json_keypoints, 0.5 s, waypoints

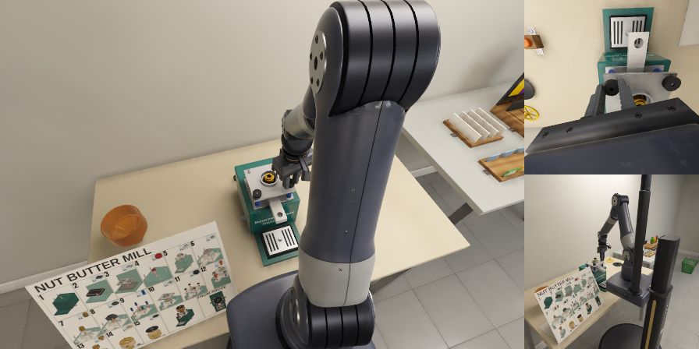R 412 -81 231, 1 0 -100, -27 96 0, 25. Base. Head -17 53. Camera 12 131 850, 58 -18 -80, -30 -96 0
{"arm": {"points": [411.2, -80.8, 350.5, 417.9, -102.7, 230.6, 406.0, -59.4, 230.5]}, "base": [0.0, 0.0, 0.000], "head": [-0.301, 0.919]}

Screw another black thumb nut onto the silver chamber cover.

{"arm": {"points": [411.5, -80.8, 344.5, 417.6, -100.1, 224.5, 407.0, -62.0, 224.4]}}
